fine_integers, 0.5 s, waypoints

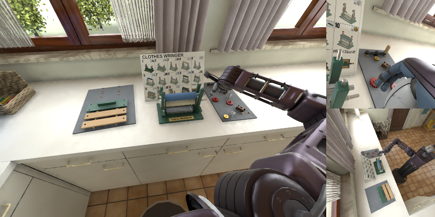R 427 -494 179, 27 5 -96, 40 -91 6, 36, tips 13 15 104, 20 64 106, 5 64 105, -9 34 55, -18 33 50. Base. Head -28 46. Camera 121 -42 559, 61 -32 -72, -47 -88 0
42677,-49371,17915,30347,6562,4311,3601,1272,1519,10416,1970,6364,10557,531,6395,10486,-887,3396,5547,-1812,3277,5043,0,0,0,-4874,8031

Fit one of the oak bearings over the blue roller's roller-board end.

41792,-50573,14648,31121,3320,4933,3647,1284,1489,10418,1980,6379,10566,528,6407,10486,-790,3396,5545,-1806,3277,5040,14,9,-3,-4872,8031
